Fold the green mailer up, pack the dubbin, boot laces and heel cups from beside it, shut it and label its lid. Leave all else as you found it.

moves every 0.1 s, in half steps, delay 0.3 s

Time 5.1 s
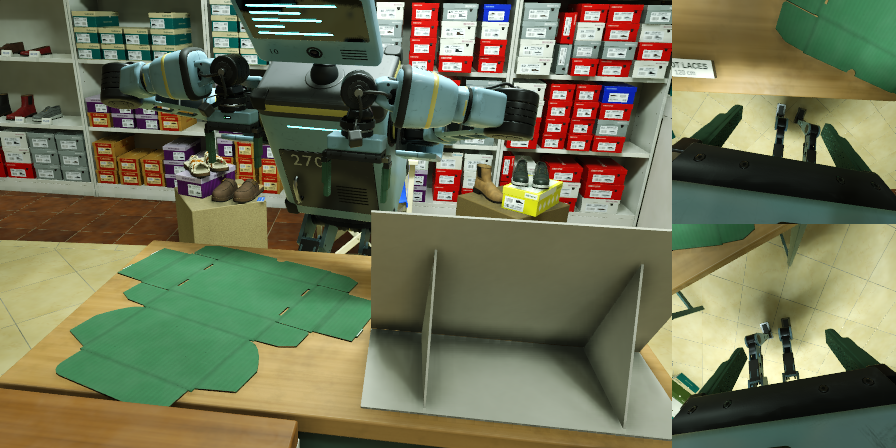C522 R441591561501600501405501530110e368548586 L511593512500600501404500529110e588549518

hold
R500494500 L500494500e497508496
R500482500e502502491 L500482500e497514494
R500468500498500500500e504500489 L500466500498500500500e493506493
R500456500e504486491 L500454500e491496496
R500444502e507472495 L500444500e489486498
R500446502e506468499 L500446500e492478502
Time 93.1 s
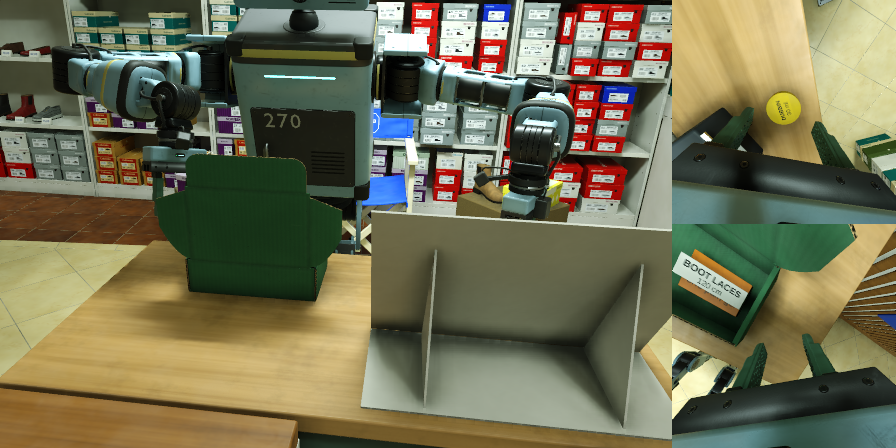C522 R423598494498596473422481440050e360535549 L590612488501600500559500581082e618548560

L498562498
L500544498500500500471
L498522500
hold
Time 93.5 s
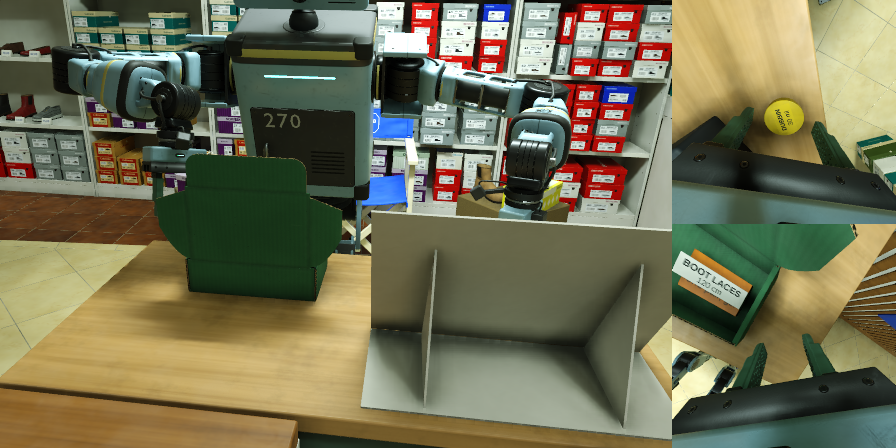C522 R423599494498596473422481440050e360535549 L590621488501600500559500581082e618550559

L500500500
L500492500
L500446500
L492400500500500500494
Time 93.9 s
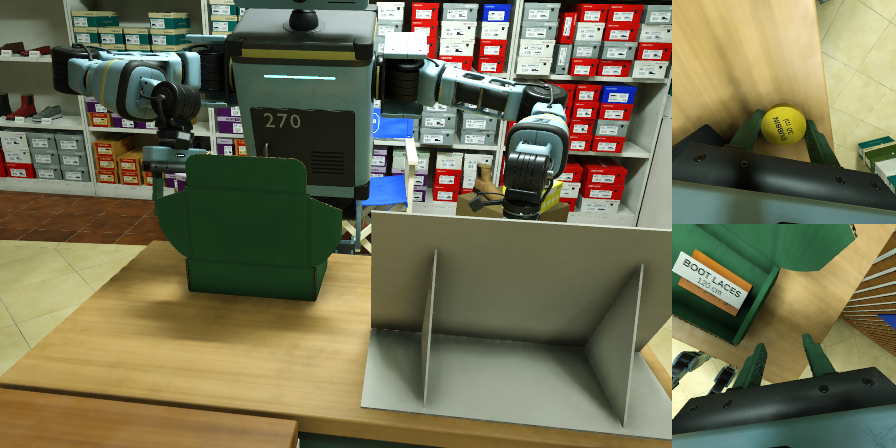C522 R423598494498596473422481440050e360535549 L589625488501600500559500581057e617552558

L461398499500496500500
L426422498500490500500e484482469
L397456496500486500500e472492452
L381482495500482500500e462504442
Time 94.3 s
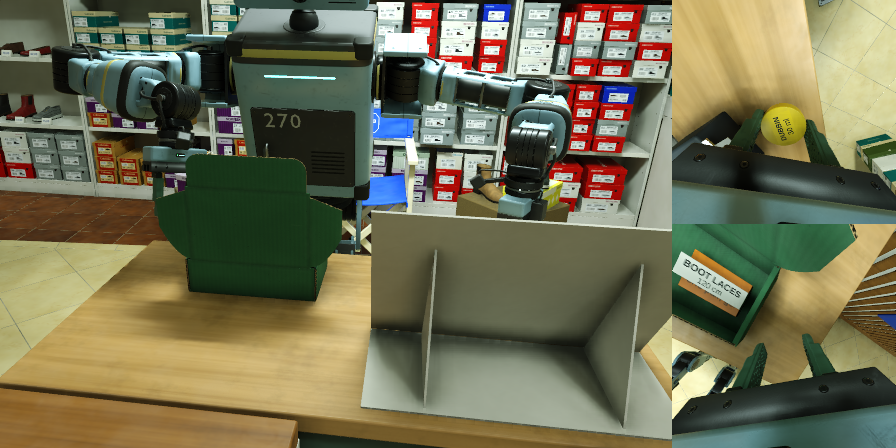C522 R423598494498596473422481440050e360535549 L588611488501600499558500581056e618549559

L375498494502482502500e452510434
L375500494500482502500e444510432
L375502496500482500500e438514435
L373500495500484500500e430510434
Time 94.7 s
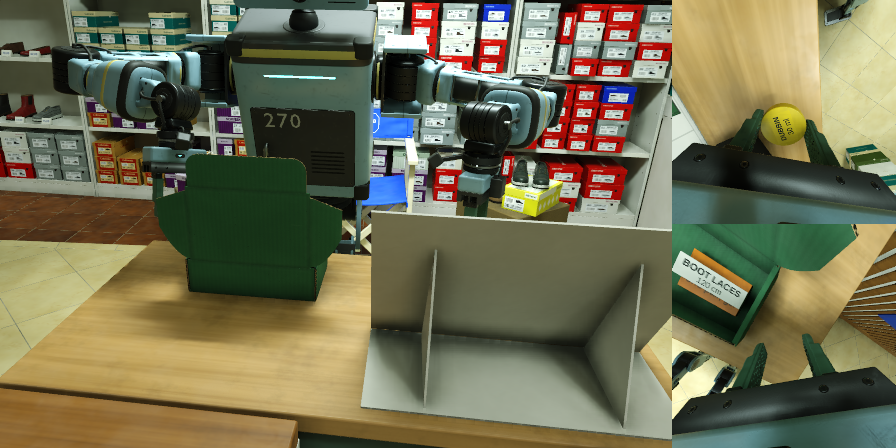C522 R423599494498596473422481440050e360535549 L565602487501600499548500588056e613548550

L375502494500484500500e422508436
L376502494498482500500e417508441
L375502494498482502500e410508444
L375502496500484502500
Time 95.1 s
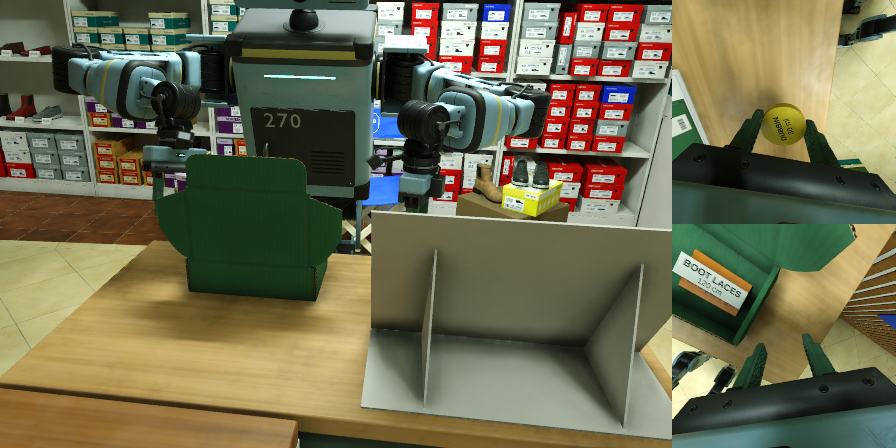C522 R423598494498596473422481440050e360535549 L537603485501600500537499593056e599550535

L375502496500484500500
L375502494500482500500
L375502494500482500500
L383502497498484502500e394496480
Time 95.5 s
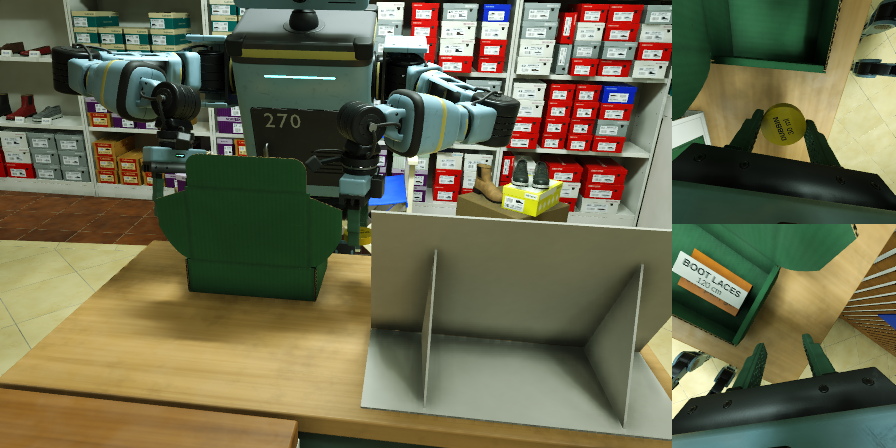C522 R423598494498596473422481440050e360535549 L509603483501600500524500597056e579552522

L429500500498490502500
L478500500
hold
hold
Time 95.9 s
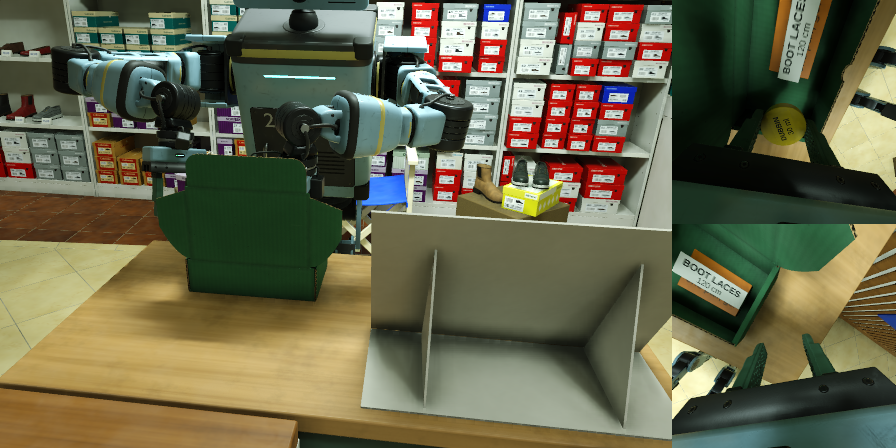C522 R423598494498596473422481440050e360535549 L483604482501600500511500599056e554552515

hold
hold
L496550499
L494596499
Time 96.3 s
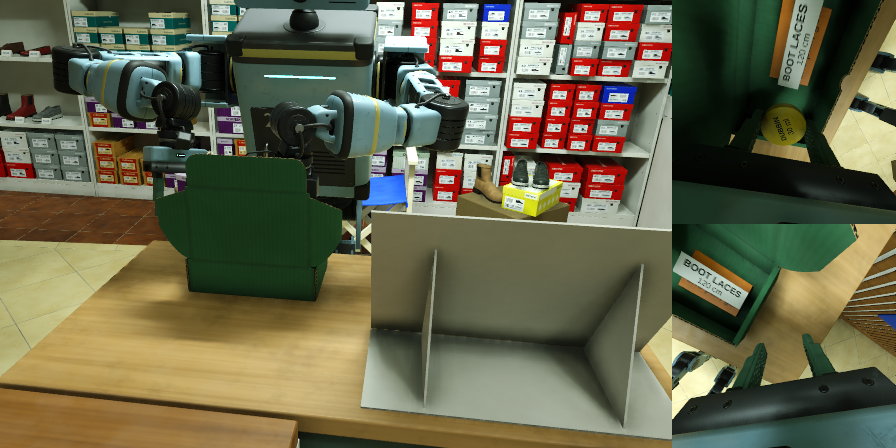C522 R423598494498596473422481440050e360535549 L482604482500600500511500599056e552552514

L496600501
L498570498498500500515
L500538500
L500512500
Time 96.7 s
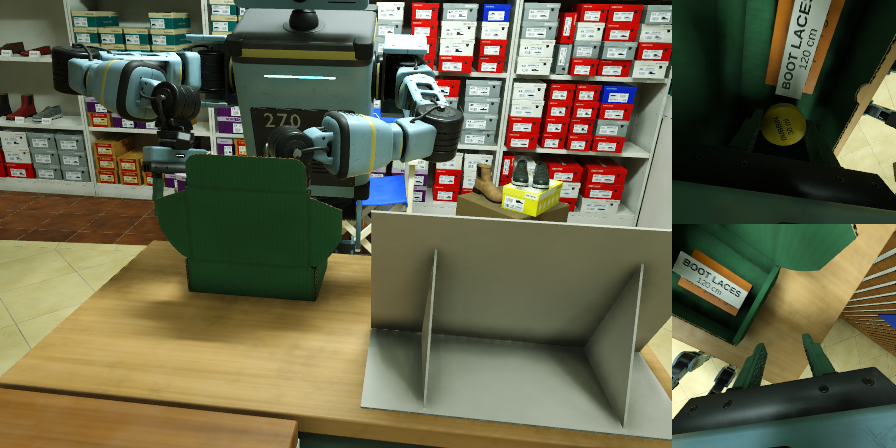C522 R423599494498596473422481440050e360535549 L481617482501600501511499599056e551558515

hold
hold
hold
R499486472499474484500 L500458500
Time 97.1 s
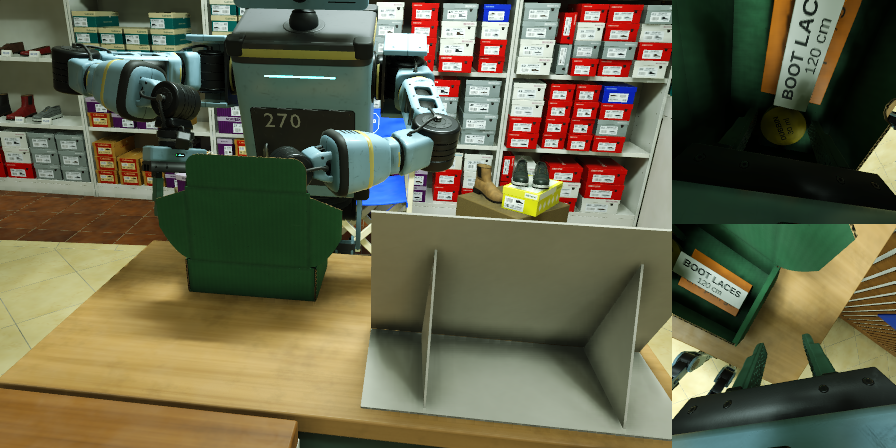C522 R423598494498596473422481440050e360535549 L481624482500600500511500599071e550563516

R495470446498450468500 L500416500e506454489
R492462438495444462500 L502400498500500500479
R494462438495444462500 L506406497502500502500
R496460438495444462500 L507406495
R497462444493448465500e520548478 L511412492501500506500
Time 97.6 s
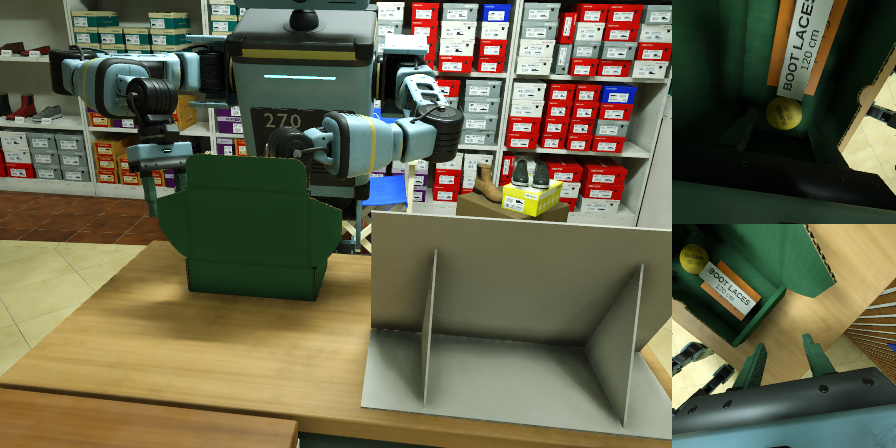C522 R423594486519595475437492423050e357537552 L481612481500600499511501599071e551558515

R494466450493452467500e533550469 L511420492502500510500
R492470457494454471500 L513422491502500510500
R496478470494468481500 L514408487502500512500
R500494490498488492500 L519392484503500514500
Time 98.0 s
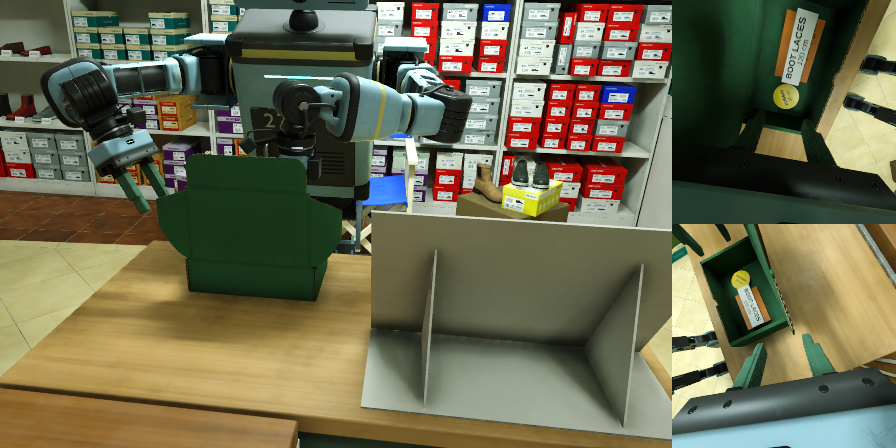C522 R421586474552584486471502404050e358544551 L483592480497600500510500599050e553548514

L521382482503500516500e515444503
L521380484503500516500e509440504
L519380484503500516500e505434507
L521382482503500516500e504426511
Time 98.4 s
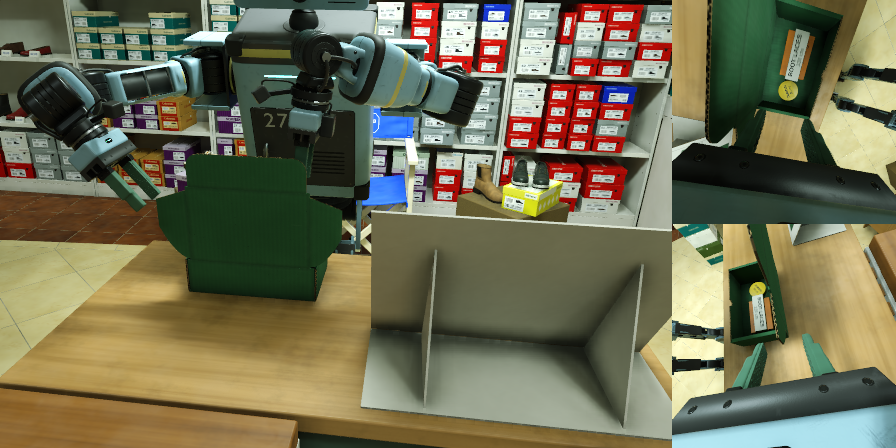C522 R421583468564577496490503401050e365548545 L487570477487599502511500599050e557540514

L526388477503500518500
L531398473502500522500
L535472471505500526500
L535556469505500527500
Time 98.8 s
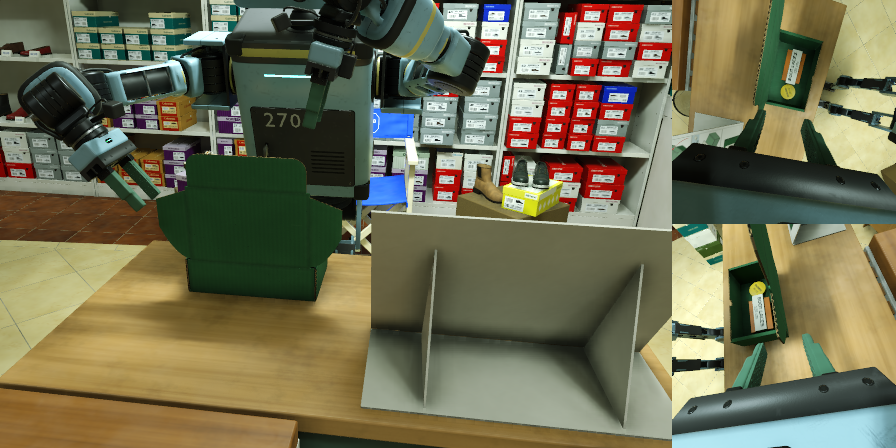C522 R421583469564577495489503401050e365548545 L491544473475597504511499599050e559525516

L533608469505498524500
L531616471502498522500e560582506
L526614477502500520500
L526614479504500520500
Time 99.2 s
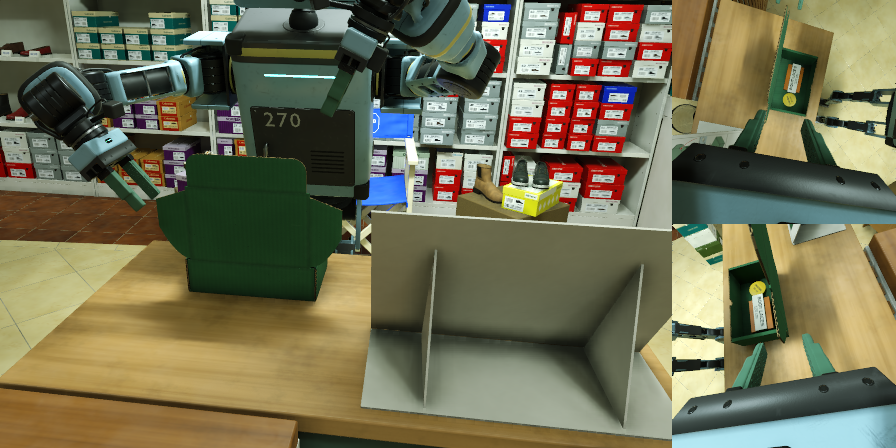C522 R421583469564577495489503401050e365548545 L499544467456590507511498599050e564527517

L526614477504500520500
L528612476504500520500
L519574484503500514500
L507528495
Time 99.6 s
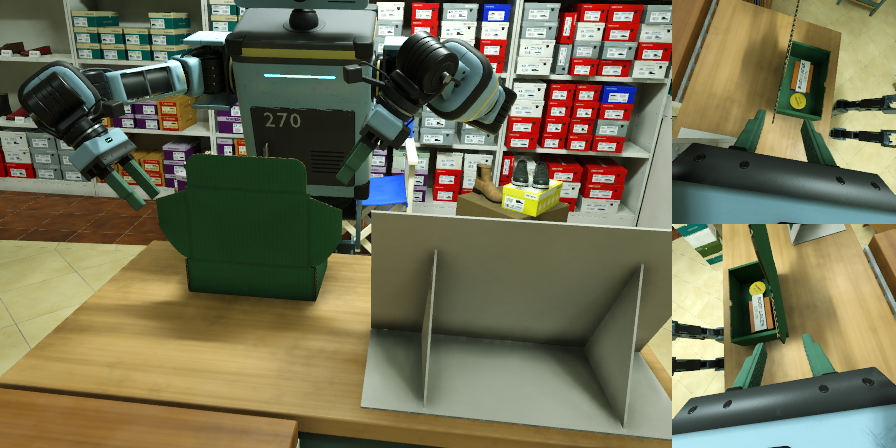C522 R421583469564577495489503401050e365548545 L505569462443582508511497599050e575545519

hold
hold
R518524498500500500475 L480524502500500500475
R538546499 L460546506
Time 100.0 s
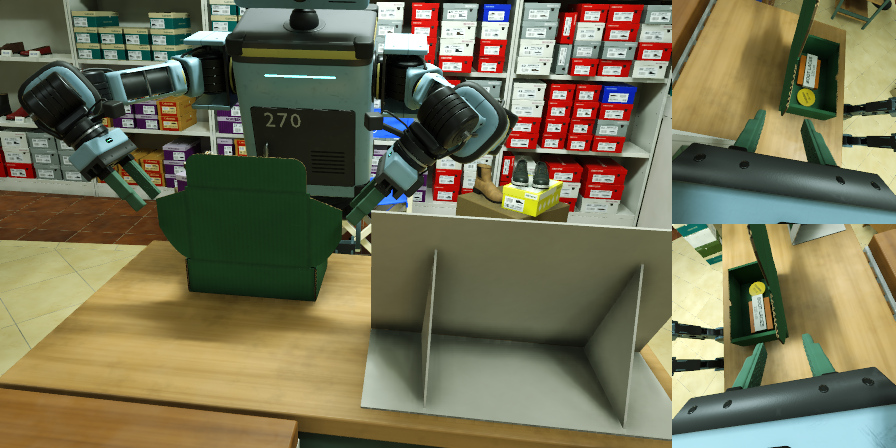C522 R421582468564577495489503401050e365548545 L509582459437577509511497599050e577555522

R545554499 L453554507
R540546498498500500468 L456544507498498500470
R524528499 L474530505
R508510500
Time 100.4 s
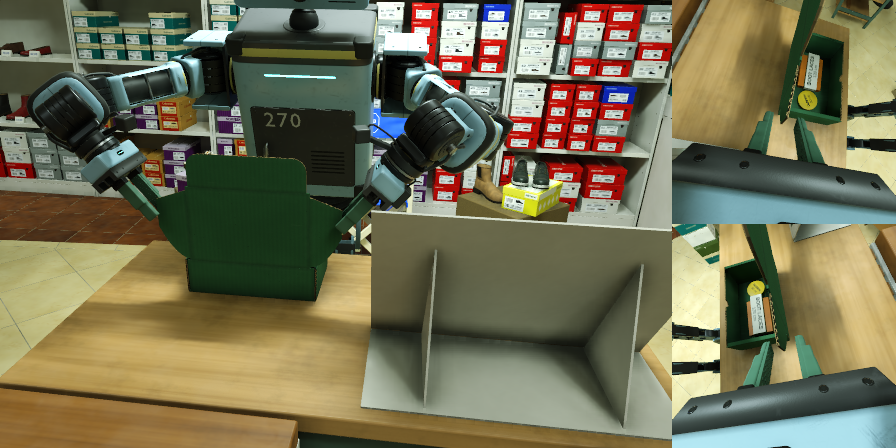C522 R426589469564577495489503401026e366550544 L503589460437577509511497599025e575558521

L498502500
R502502502500504500500 L498502502500496500500
R504502507498524500500 L498502509500474498500
R507504515496548501500e448492545 L497502515498450498500
